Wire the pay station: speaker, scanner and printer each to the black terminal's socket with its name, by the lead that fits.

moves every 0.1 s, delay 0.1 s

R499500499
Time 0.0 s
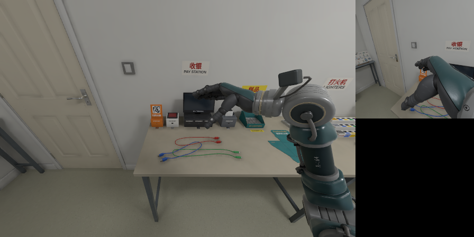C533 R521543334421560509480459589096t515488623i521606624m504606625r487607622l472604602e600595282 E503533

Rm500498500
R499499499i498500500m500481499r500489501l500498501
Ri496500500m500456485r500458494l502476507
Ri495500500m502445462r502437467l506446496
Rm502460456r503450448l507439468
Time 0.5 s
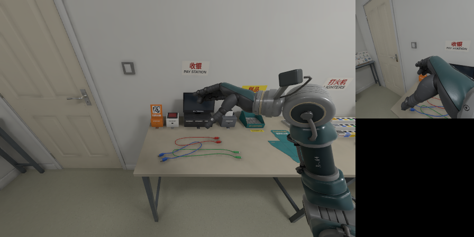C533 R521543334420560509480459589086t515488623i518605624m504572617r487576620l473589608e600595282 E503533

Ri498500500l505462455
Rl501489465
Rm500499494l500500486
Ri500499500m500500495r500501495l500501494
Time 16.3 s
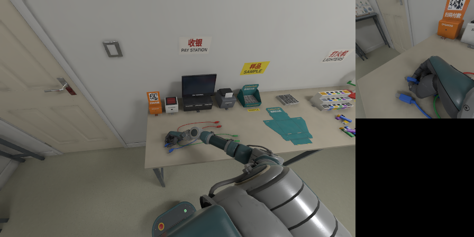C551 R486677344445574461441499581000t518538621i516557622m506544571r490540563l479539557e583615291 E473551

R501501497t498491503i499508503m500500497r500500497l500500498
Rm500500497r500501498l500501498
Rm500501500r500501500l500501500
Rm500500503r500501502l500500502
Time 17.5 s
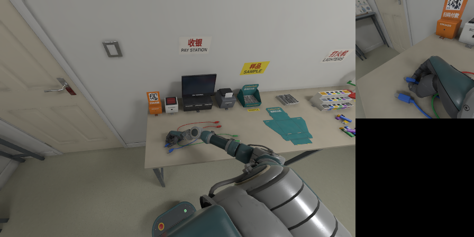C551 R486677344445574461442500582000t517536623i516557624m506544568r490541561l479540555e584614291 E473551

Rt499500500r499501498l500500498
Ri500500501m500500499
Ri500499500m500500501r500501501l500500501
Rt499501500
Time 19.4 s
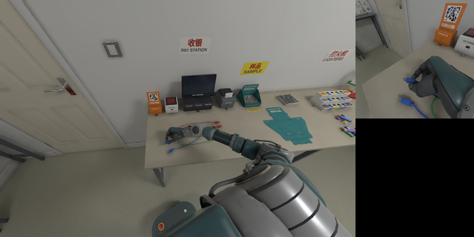C551 R487666345448578464442498581000t516537624i516557625m507545563r490543556l478542551e588609293 E473551

R503490502516494488500i501492497
R504492503518493486500
R504493503519492484500
R504493503519492483500
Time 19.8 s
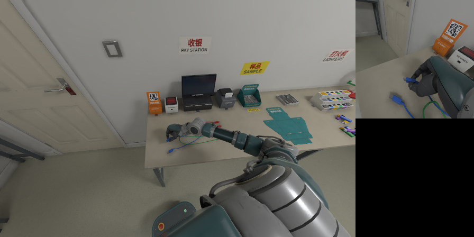C551 R489662347466592480433492574000t516537624i516557625m507545563r490543556l478542551e591605296 E473551

R504493503518492482500
R504494504518492482500
R504495504517492481500
R504495504516492481500
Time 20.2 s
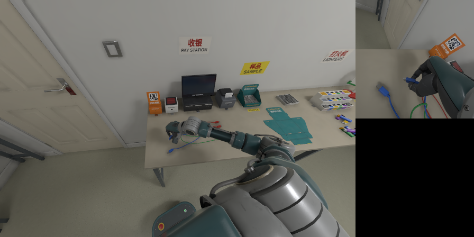C551 R492660349493600503423492563000t516537624i516557625m507545563r490543556l478542551e589605298 E473551

R504495504516491480500
R505495504515491480500
R504496504513491479500
R505497505512491479500
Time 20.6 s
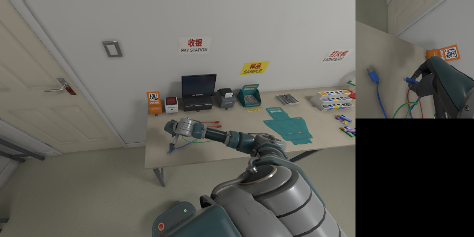C551 R496658352520595526414504552000t517537624i516557625m507545563r490543556l478542551e585606301 E473551

R505497506512490478500
R505498506511490478500
R505499506510490478500
R506499507509489478500
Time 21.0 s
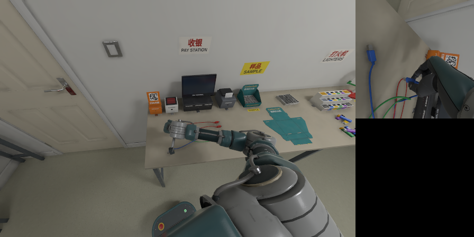C551 R499657356543578545412524541000t517537624i516557625m507545563r490543556l478542551e579607305 E473551

R507500507508488478500
R507500508507487478500
R507501508507487478500
R507501509506486478500
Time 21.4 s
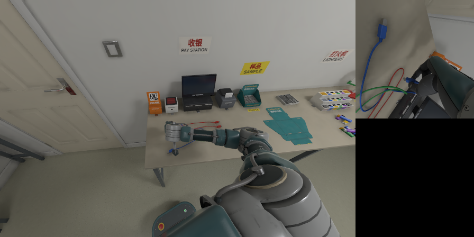C551 R502656361555556562418548529000t517537624i516557625m507545563r490543556l478542551e575606309 E473551

R508502509505485479500
R509503510504484480500
R509503511503484480500
R510503512502483480500
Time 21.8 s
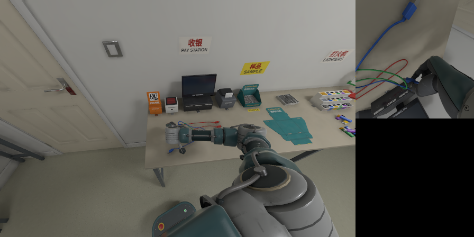C551 R506657366553534578431570516000t517537624i516557625m507545563r490543556l478542551e574604312 E473551

R510503512502482482500t499509497
R511504512502480483500t500510497i502491497
R510504512502479484500t499509497i501492497
R511504513501479484500t500510497i501491497
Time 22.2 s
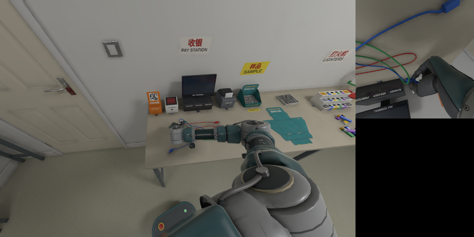C551 R510658372536519591450586502000t516537624i517557625m507545563r490543556l478542551e576600314 E473551

R511505514501478485500t500508497i501492497
R511505514501477487500t501510497i502491497e515481502
R511505514502477488500t500508497i501492497e515480501
R511505515502476489500t501511496i502489496
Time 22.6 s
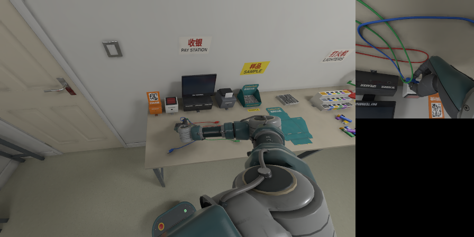C551 R514660379508512599470595490000t516537624i516557625m507545563r490543556l478542551e582593314 E473551

R511505515502476490500t500508497i501492497
R512505516503475492500t501510497i502489497
R511506517503475493500t500508498i501492498r500501499
R511506517503475494500t500509497i501490497
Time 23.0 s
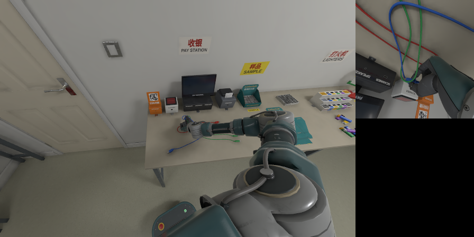C551 R517663386474509596488598487000t515537624i516557625m507545562r490543556l478542551e588586314 E473551

R510506517504475495500i501491497
R509506515504477496500t501510497i502489496
R507504512504480498500t501509498i502490497
R505503508503486499500
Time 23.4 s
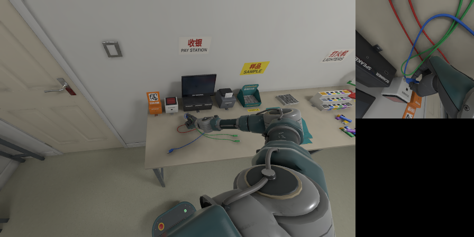C551 R520665393443507582498600490000t515537624i516557625m507545562r490544556l478542551e590583313 E473551

R503502504502491499500
R500500501
Rt501510496i501489496
hold
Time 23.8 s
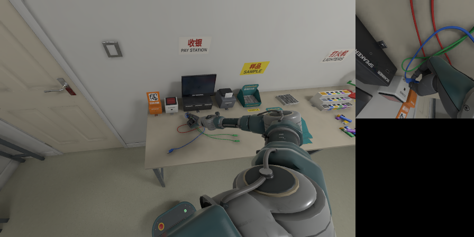C551 R521666394434506575500600493000t515537624i517557626m507545562r490544556l478542551e590584312 E473551

hold
hold
hold
R500499500
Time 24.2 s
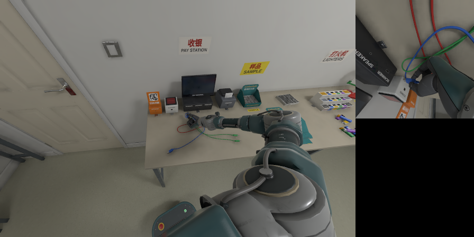C551 R521666394434506575500600493000t515537624i516557625m507545562r490544556l478542551e590584312 E473551

R501500503t501510498i502490497
R502501506499499500500t501509498i502491497
R505502513
R507503519498500499500i501491497
